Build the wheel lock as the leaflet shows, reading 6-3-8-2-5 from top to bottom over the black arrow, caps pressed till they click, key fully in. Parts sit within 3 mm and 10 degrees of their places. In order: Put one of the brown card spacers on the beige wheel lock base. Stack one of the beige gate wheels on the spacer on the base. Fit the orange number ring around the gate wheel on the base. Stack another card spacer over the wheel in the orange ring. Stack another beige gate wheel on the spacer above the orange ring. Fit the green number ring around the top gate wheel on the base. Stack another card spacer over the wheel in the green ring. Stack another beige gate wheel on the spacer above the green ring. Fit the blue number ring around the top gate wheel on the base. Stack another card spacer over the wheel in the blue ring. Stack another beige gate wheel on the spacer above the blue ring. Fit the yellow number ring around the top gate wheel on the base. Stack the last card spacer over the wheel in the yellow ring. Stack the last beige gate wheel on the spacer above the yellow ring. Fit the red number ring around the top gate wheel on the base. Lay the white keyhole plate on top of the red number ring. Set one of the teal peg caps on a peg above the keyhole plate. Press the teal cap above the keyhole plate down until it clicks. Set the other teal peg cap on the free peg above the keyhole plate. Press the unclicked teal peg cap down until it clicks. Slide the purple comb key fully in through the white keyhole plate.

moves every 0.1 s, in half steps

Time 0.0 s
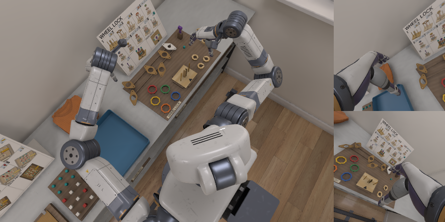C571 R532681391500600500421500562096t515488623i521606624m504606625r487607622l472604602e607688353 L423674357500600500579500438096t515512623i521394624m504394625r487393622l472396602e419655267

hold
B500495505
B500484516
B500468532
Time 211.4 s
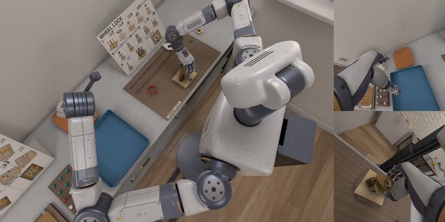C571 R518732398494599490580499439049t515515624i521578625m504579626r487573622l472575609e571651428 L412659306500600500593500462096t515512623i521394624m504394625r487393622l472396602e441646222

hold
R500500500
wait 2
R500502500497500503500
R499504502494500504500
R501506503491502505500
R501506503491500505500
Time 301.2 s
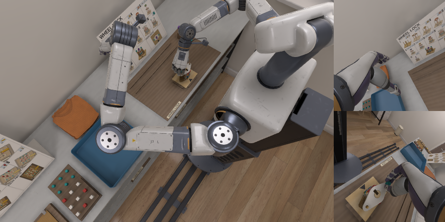C571 R513727389501600500470500405009t515534624i521557626m504559625r488552622l473555609e587661449 L442659368500600500581500441096t515512623i521394624m504394625r487393622l472396602e449647279

hold
R498502499
R498504499498500499500
R497504501
R497504501
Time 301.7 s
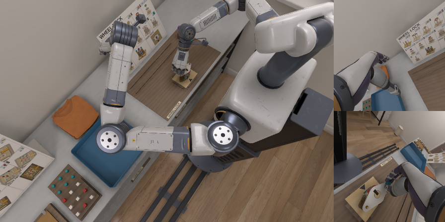C571 R512728389501600499470500405009t515534624i521557626m504559625r488552622l473555609e587661449 L442659368500600500581500441096t515512623i521394624m504394625r487393622l472396602e449647279

R498504499
R500506500
R500506500
R500508500
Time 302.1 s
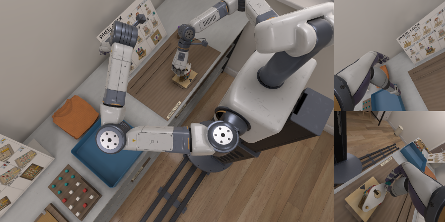C571 R512729389501600499470500405009t515534624i521557626m504559625r488552622l473555609e586662449 L442659368500600500581500441096t515512623i521394624m504394625r487393622l472396602e449647279

R500508500
R500508500
R500506500
R500504500
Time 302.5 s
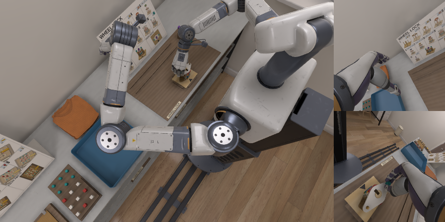C571 R512730389501600499470500405009t515534624i521557626m504559625r488552622l473555609e586662448 L442659368500600500581500441096t515512623i521394624m504394625r487393622l472396602e449647279

hold
hold
Rt500505499i500497499
Rt500502500i500499500m500499500
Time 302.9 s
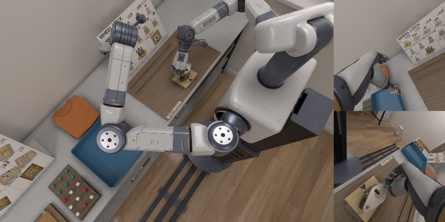C571 R512730389501600499470500405009t515534624i521557626m504559625r488552622l473555609e586662448 L442659368500600500581500441096t515512623i521394624m504394625r487393622l472396602e449647279

Rt500499500i500501500m500501500r500501500l500501500
Rt500497500i500503500m500503500r500504500l500504500
Rt500495500i500505500m500505500r500506500l500506500
Rt500494500i500508500m500506500r500509499l500508500
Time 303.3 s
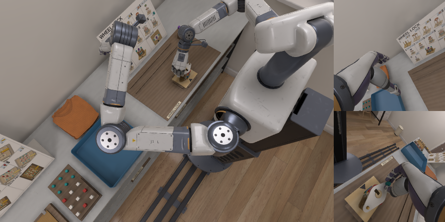C571 R512730389501600499470500405015t515531624i521559626m504562625r488556622l473559609e586662448 L442659368500600500581500441096t515512623i521394624m504394625r487393622l472396602e449647279

Rt500497500m500504500r500509500l500508500
Rr500508500l500507500
Ri500501500
hold
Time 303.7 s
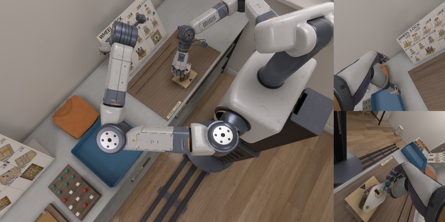C571 R512730389501600499470500405023t515528624i521566626m504566625r488566622l473568609e586662448 L442659368500600500581500441096t515512623i521394624m504394625r487393622l472396602e449647279

R500498500
R500490500
R500482500
R499478497
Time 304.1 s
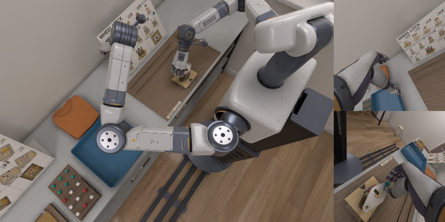C571 R512729389501600499470500405023t515528624i521566626m504566625r488566622l473568609e587662448 L442659368500600500581500441096t515512623i521394624m504394625r487393622l472396602e449647279

R497478492498500499500
R491484485499500497500
R487490479498500495500e473492497
R486498478
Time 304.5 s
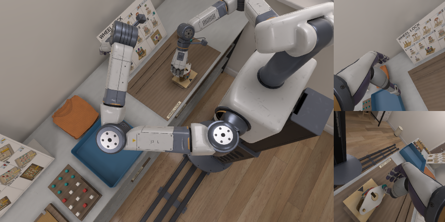C571 R511726386502600499470499405023t515528624i521566626m504566625r488566622l473568609e584661448 L442659368500600500581500441096t515512623i521394624m504394625r487393622l472396602e449647279

R488500482500500496500
R492500488
R498500495
hold
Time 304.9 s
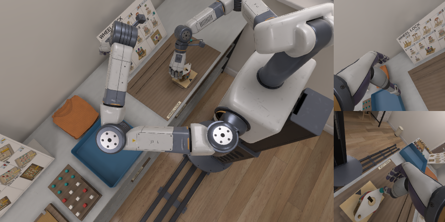C571 R509726384504600499470500404023t515528624i521566626m504566625r488566622l473568609e581660448 L442659368500600500581500441096t515512623i521394624m504394625r487393622l472396602e449647279

hold
hold
hold
R500504500
R500506500
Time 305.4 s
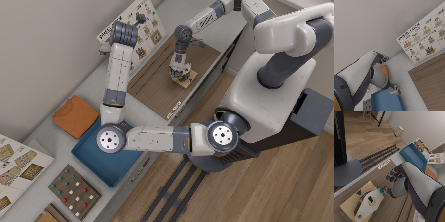C571 R510726384504600499470500405023t515528624i521566626m504566625r488566622l473568609e581660448 L442659368500600500581500441096t515512623i521394624m504394625r487393622l472396602e449647279

R500510500
R500508500
R500508500
R500508500
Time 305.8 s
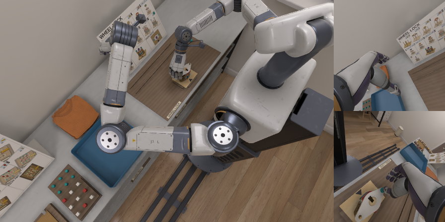C571 R510727384504600499470500405023t515528624i521566626m504566625r488566622l473568609e581661447 L442659368500600500581500441096t515512623i521394624m504394625r487393622l472396602e449647279

R500510500
R500512500
hold
R500514500
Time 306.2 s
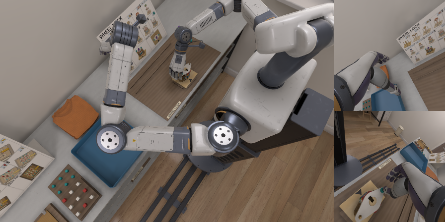C571 R510727384504600499470500405023t516528624i521566626m504566625r488566622l473568609e580661447 L442659368500600500581500441096t515512623i521394624m504394625r487393622l472396602e449647279

Rt499501500
R500500500
hold
hold
hold
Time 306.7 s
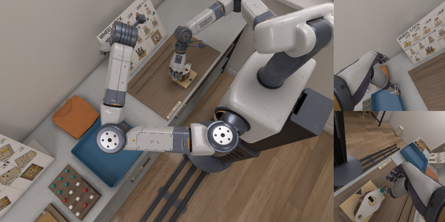C571 R509727384505600499470500405023t515528624i521566626m504566625r488566622l473568609e580661447 L442659368500600500581500441096t515512623i521394624m504394625r487393622l472396602e449647279

hold
hold
R503488508t500498501i500502500m500502500r500502500l500502500
R504478520
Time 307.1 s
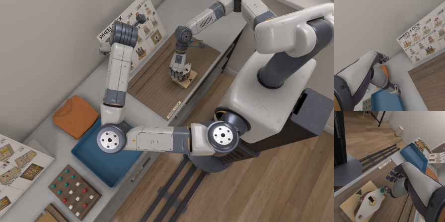C571 R510727384505600499470500404023t515528624i521566626m504566625r488567622l473568609e581661448 L442659368500600500581500441096t515512623i521394624m504394625r487393622l472396602e449647279

R512478547t500498500r500501500
R520488573
R530498605499500502500
R536500630e572490510
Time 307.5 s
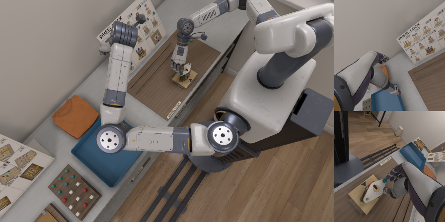C571 R513724396504600498470500404027t515526625i521568626m504568625r488568622l473570609e589660449 L442659368500600500581500441096t515512623i521394624m504394625r487393622l472396602e449647279

R542502652e573486508
R542500661501500503500e566484505
R544502666e554490502
R545504669e538498499
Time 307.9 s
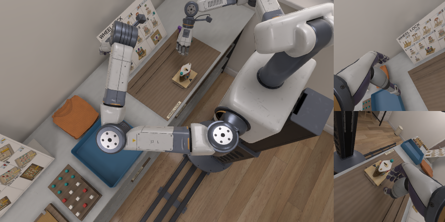C571 R521724426502600498470499405027t515526624i521568626m504568625r488568622l473570609e602657450 L442659368500600500581500441096t515512623i521394624m504394625r487393622l472396602e449647279

R544524662502500501500e516506498
R543550655e495516498
R538584635502500501500e473528497
R531604617
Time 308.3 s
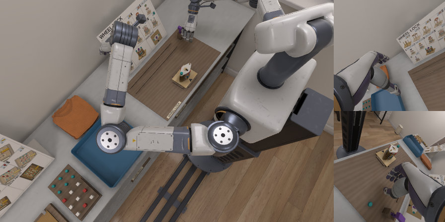C571 R529732455501600498470499405027t515526624i521568626m504568625r488568622l473570609e603660450 L442659368500600500581500441096t515512623i521394624m504394625r487393622l472396602e449647279

R522600582
R513580554
R506548527
hold
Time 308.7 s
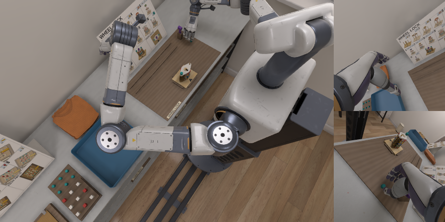C571 R532747467501600498470499405027t515526624i521568626m504568625r488568622l473570609e595668448 L442659368500600500581500441096t515512623i521394624m504394625r487393622l472396602e449647279

hold
R500500500502500501500
R500500500
hold
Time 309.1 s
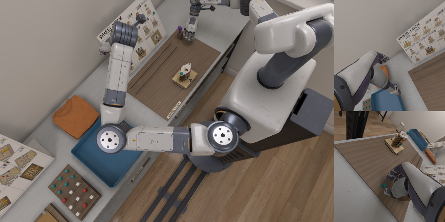C571 R533748468500600499470499405027t515526624i521568626m504568625r488568622l473570609e595668448 L442659368500600500581500441096t515512623i521394624m504394625r487393622l472396602e449647279

hold
R499504502
R499510502502498501500
R499516502
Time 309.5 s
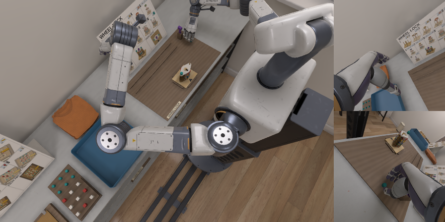C571 R532749468500600500471500404027t515526624i521568626m504568625r488568622l473570609e594668448 L442659368500600500581500441096t515512623i521394624m504394625r487393622l472396602e449647279

R499522502
R499526502
R500526500
R500520500
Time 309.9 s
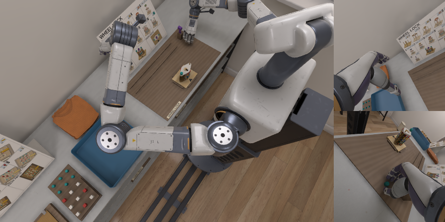C571 R532753468500600500471500404027t515526624i521568626m504568625r488568622l473570609e592671447 L442659368500600500581500441096t515512623i521394624m504394625r487393622l472396602e449647279

R500514500
hold
hold
hold
Rt500506500i500494500m500495500r500495500l500495500
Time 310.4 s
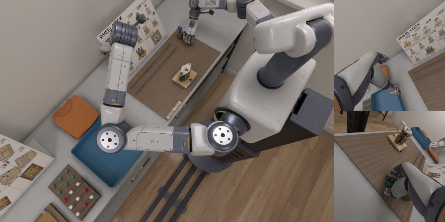C571 R532755468500600500471500404027t515526624i521567626m504568625r488568622l473570609e592672447 L442659368500600500581500441096t515512623i521394624m504394625r487393622l472396602e449647279

hold
Rt500506500i500493500m500495500r500495500l500495500
Rt500505500i500493500m500495500r500495500l500495500
Rt500505500i500494500m500495500r500495500l500495500
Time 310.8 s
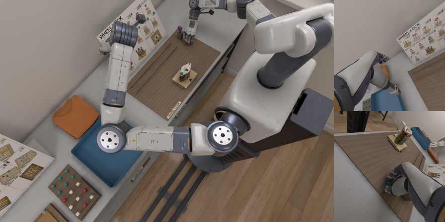C571 R532755468500600500471500404011t515533625i521559626m504561626r487561622l472563609e592672447 L442659368500600500581500441096t515512623i521394624m504394625r487393622l472396602e449647279

Rt500505500m500495500r500495500l500495500
Rt501503499i500497499m500499499r500493500l500493500
Rt501507497i500496498
Rt501511496i499494497m500498498
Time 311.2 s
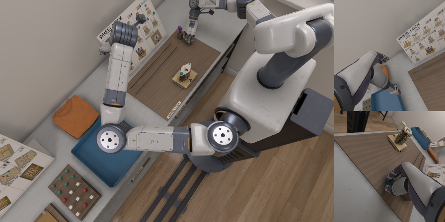C571 R532755468500600500471500404009t515535624i521556625m504560625r487553622l472555609e592672447 L442659368500600500581500441096t515512623i521394624m504394625r487393622l472396602e449647279

Rt501511496m500497499
Rt500506498i500496499
hold
Ri500496499
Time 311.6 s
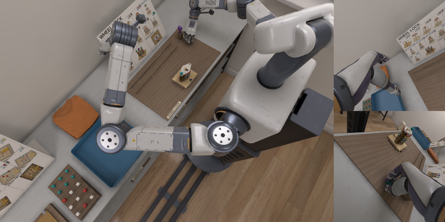C571 R532755468500600500471500404008t515536624i522556625m504560625r487553622l472555609e592672447 L442659368500600500581500441096t515512623i521394624m504394625r487393622l472396602e449647279

hold
hold
R497488481
R496474459
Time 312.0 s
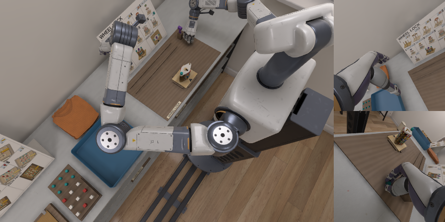C571 R532754466500600500471500404008t515535624i521556625m504560625r488553622l472555609e592672447 L442659368500600500581500441096t515512623i521394624m504394625r487393622l472396602e449647279

R492450424e557462515
R489432397e564452513
R487416367e565448511
R485412351t500507498
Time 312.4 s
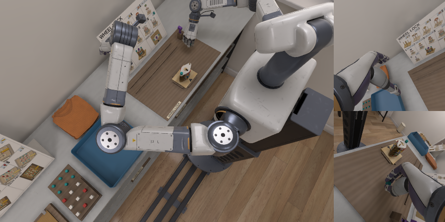C571 R530741446500600501471501404008t515535624i521556625m504560625r488553622l472555609e604663449 L442659368500600500581500441096t515512623i521394624m504394625r487393622l472396602e449647279

R483418341498500499500t501509497i499495498m500496498
R483426341t501510497
R485448353
R486466369e486492502
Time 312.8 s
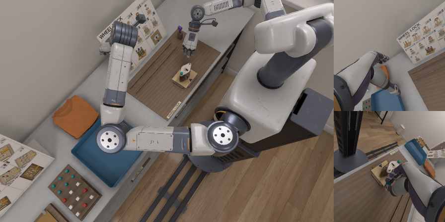C571 R527728417500600501471501404007t515536624i521556625m503560625r488553622l472555609e609659450 L442659368500600500581500441096t515512623i521394624m504394625r487393622l472396602e449647279

R489484401e479496502
R493494433t500508498i500496499e484498502
R496500465t500509497i500495498
Rt500505499i500497499
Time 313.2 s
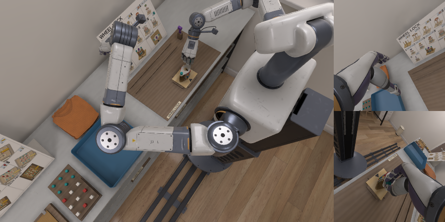C571 R526727405500600500471500404007t515536624i521556625m503560625r488553622l472555609e605659450 L442659368500600500581500441096t515512623i521394624m504394625r487393622l472396602e449647279

hold
hold
Rt500507498m501497499
hold
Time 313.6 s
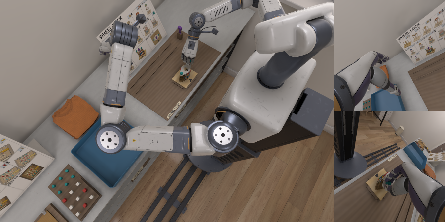C571 R526727405500600500471500404008t515535624i521556625m504560625r488553622l472555609e605659450 L442659368500600500581500441096t515512623i521394624m504394625r487393622l472396602e449647279

hold
R500502500
R500504500
R498506499498500499500
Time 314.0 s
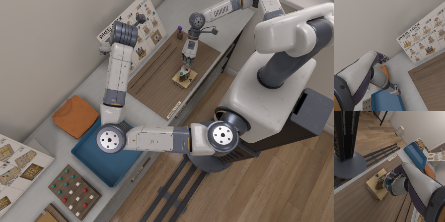C571 R526727405500600500471500404008t515535624i521556625m504560625r488553622l472555609e605659450 L442659368500600500581500441096t515512623i521394624m504394625r487393622l472396602e449647279

hold
R498504499
R500504500
R501506498
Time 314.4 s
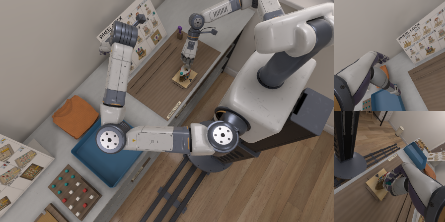C571 R525728405501600499471499404008t515535624i521556625m504560625r488553622l472555609e605659450 L442659368500600500581500441096t515512623i521394624m504394625r487393622l472396602e449647279

R501508498
R500508500
R500508500
R500500500t500508497m500496498
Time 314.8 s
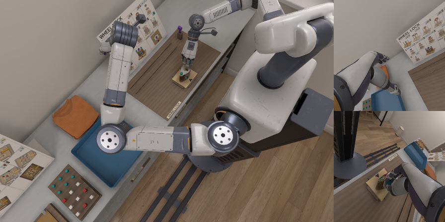C571 R526729405500600499471499404007t515536624i521556625m504560625r488553622l472555609e605660450 L442659368500600500581500441096t515512623i521394624m504394625r487393622l472396602e449647279

Ri500496499
hold
Rm500495498
hold
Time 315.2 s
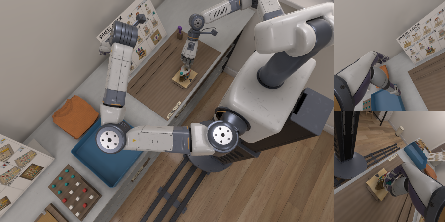C571 R526729405501600499471499404006t515536623i521555625m504560625r488553622l472555609e605660450 L442659368500600500581500441096t515512623i521394624m504394625r487393622l472396602e449647279

hold
R499494502
R499490502503500499500
R499486502t500508498i499497499
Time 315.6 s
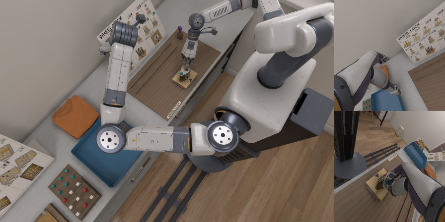C571 R525728405501600500471500404006t515536623i521555625m504560625r488553622l472555609e605659450 L442659368500600500581500441096t515512623i521394624m504394625r487393622l472396602e449647279

R502488501
hold
Rt501509498i500496499m501494498r500499500l500499500
hold
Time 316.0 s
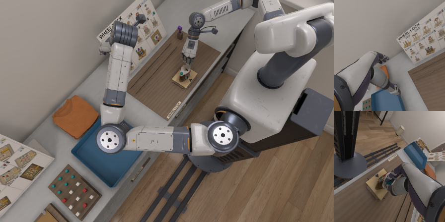C571 R526726405501600500471501404006t515536624i521555625m504560625r487552622l472554609e605659450 L442659368500600500581500441096t515512623i521394624m504394625r487393622l472396602e449647279

hold
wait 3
R500500500499500497500
R500502500497500492500
R500506500496500489500
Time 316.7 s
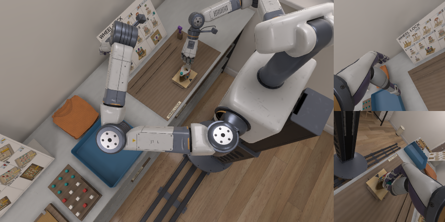C571 R526727405503600500471500404006t515536624i521555625m504560625r488552622l472554609e604659450 L442659368500600500581500441096t515512623i521394624m504394625r487393622l472396602e449647279

R500508500
R500508500498500495500
R500508500
R500508500
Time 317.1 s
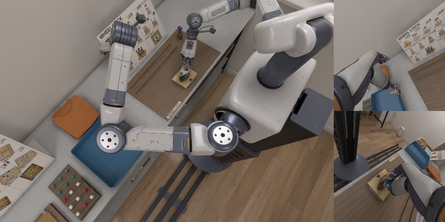C571 R526728405507600498471500404006t515536624i521555625m504560625r488552622l472554609e602660450 L442659368500600500581500441096t515512623i521394624m504394625r487393622l472396602e449647279

R500508500
R500506500t500509497
R500506500
R502508501
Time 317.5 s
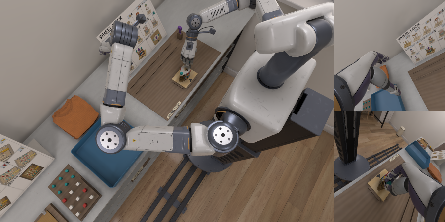C571 R526729405507600498471500404006t515537624i521555625m504560625r488552622l472554609e602660450 L442659368500600500581500441096t515512623i521394624m504394625r487393622l472396602e449647279

R502508501
R499498502
Rt499509497i499496499m500493498r500499500l500499500
hold
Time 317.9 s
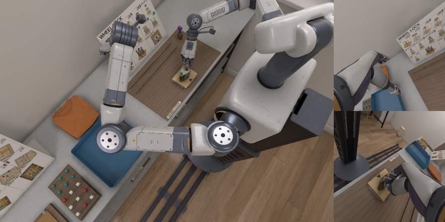C571 R526729405507600498471500404005t515537624i521554625m504560625r488552622l472554609e602660450 L442659368500600500581500441096t515512623i521394624m504394625r487393622l472396602e449647279

hold
hold
hold
R501496498
